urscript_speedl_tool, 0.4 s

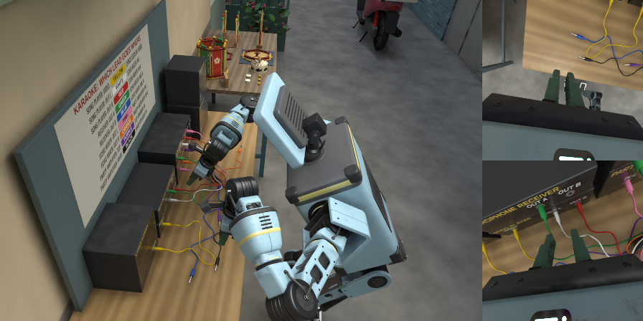R -163 1005 1189, -53 84 12, 24 1 97, 30. L -19 876 765, -23 97 2, 9 0 100, 12. Base. Camera 1934, 2 60 80, 100 -4 0

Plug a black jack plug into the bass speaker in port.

speedl(in_tool([-0.120, 0.121, -0.080, -0.26, -0.37, 0.48]), a=5) # right
rq_move(186) # right
speedl(in_tool([0.000, 0.000, 0.000, 0.00, 0.00, 0.00]), a=5) # left
rq_move(228) # left
set_base([0.000, 0.000, 0.000])
